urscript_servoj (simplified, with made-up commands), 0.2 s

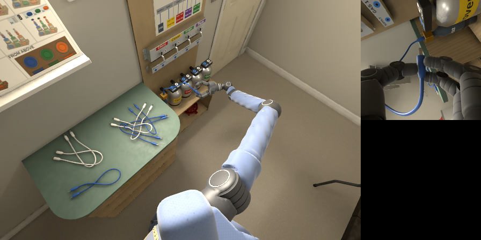R joints 35 78 -80 60 55 68 -51, 681 -760 823, 59 80 -11, -40 17 -90, 6, tips 0 -16 158, 15 14 161, -15 13 160. Torso joints 641. Base. Camera 156 -29 1950, 32 -36 -88, -69 -73 5
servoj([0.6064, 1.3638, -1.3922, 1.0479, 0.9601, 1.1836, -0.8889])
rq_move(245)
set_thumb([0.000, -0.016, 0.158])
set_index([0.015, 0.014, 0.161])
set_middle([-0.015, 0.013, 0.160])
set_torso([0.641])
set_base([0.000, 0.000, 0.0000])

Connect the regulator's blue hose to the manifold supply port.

servoj([0.6658, 1.3598, -1.3526, 1.1345, 0.8175, 1.1792, -1.1301])
rq_move(255)
set_thumb([0.000, 0.001, 0.148])
set_index([0.015, -0.002, 0.152])
set_middle([-0.015, -0.001, 0.152])
set_base([0.000, 0.000, 0.0003])
